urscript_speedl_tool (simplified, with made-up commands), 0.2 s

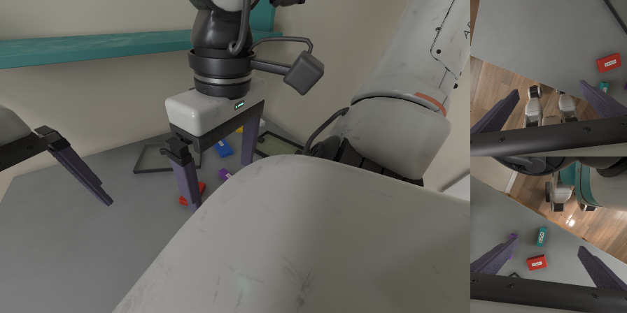R -19 235 189, -3 100 -2, -61 -4 -79, 128. L -249 232 90, 0 100 0, 47 0 88, 128. Base. Head -62 43. Camera 456, 0 68 73, 100 0 0

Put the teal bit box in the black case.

right: speedl(in_tool([-0.033, -0.029, -0.014, -0.15, -0.05, 0.82]), a=5)
right: rq_move(0)
left: speedl(in_tool([0.000, 0.000, 0.000, 0.00, 0.00, 0.00]), a=5)
left: rq_move(0)
set_base([0.000, 0.000, 0.00])
set_head([0.00, 0.00])
